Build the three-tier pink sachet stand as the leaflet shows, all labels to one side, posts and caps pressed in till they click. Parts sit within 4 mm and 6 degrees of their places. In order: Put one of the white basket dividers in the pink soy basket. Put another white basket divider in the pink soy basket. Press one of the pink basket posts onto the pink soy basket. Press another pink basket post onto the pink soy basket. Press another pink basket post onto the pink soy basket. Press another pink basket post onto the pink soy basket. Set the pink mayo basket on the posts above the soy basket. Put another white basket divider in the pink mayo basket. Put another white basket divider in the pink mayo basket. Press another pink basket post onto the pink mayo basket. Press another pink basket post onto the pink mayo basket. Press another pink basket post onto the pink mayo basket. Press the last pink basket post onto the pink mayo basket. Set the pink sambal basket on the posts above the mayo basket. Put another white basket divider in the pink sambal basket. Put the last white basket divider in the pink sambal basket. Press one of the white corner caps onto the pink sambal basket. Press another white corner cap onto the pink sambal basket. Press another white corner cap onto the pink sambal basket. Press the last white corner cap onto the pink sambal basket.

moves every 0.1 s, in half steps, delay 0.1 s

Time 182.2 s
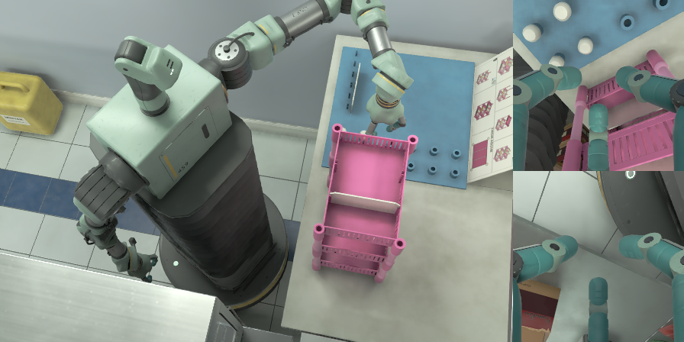C567 R358988358502600507597500476040t500472647i524514647m476514647e356860363 L559837419500600501597500477033t500525646i521488647m479488646e539775486

hold
hold
L493504512
L492518533
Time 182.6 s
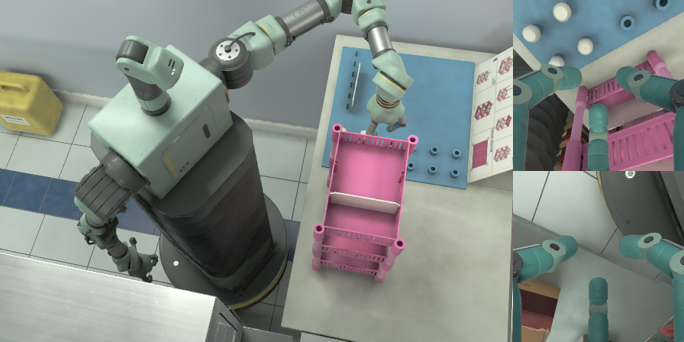C567 R358988358502600507597500476040t500472647i524514647m476514647e356860363 L559837420500600501597500477033t500525646i521488647m479488646e539775486

L488534567
L482546599
L476554626
L471558639
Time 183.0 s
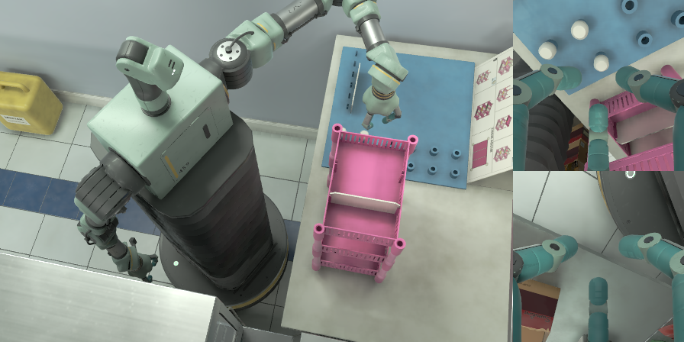C567 R358988358502600507597500476040t500472647i524514647m476514647e356860363 L557845434500600501597500477033t500525646i521488647m479488646e529777498

L471558646
L471558646
L472558643e400492570
L473558639e410496560
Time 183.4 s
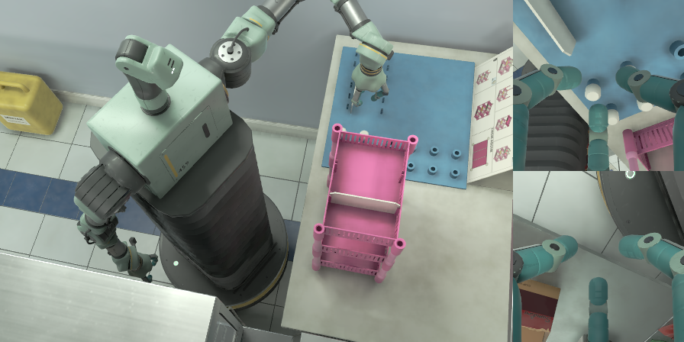C567 R358988358502600507597500476040t500472647i524514647m476514647e356860363 L552856460500600501597500477033t500525646i521488647m479488646e512775512

L478554619500500498500
L482546593
L488532559
L493516529500500500500
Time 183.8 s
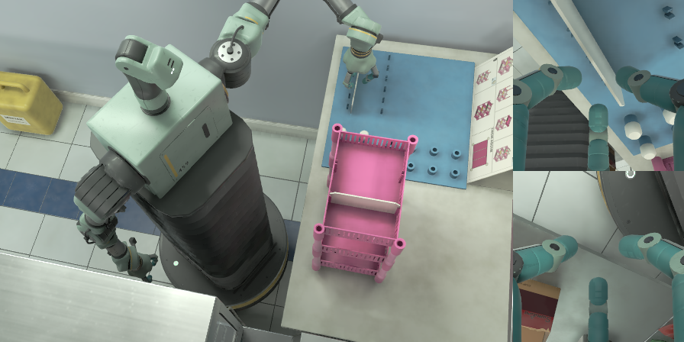C567 R358988359502600507597500476040t500472647i524514647m476514647e356860363 L549865478500600500597500477033t500525646i521488647m479488646e501775518

hold
L498498500
hold
hold
hold
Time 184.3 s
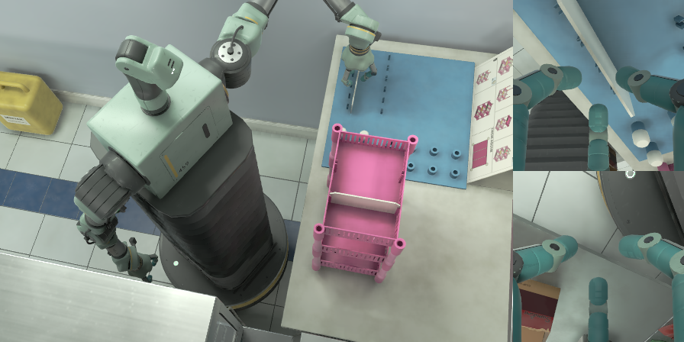C567 R358988358502600507597500476040t500472647i524514647m476514647e356860363 L549866479500600500597500477033t500525646i521488647m479488646e500775519

L498496499
L497496497
hold
L499496496
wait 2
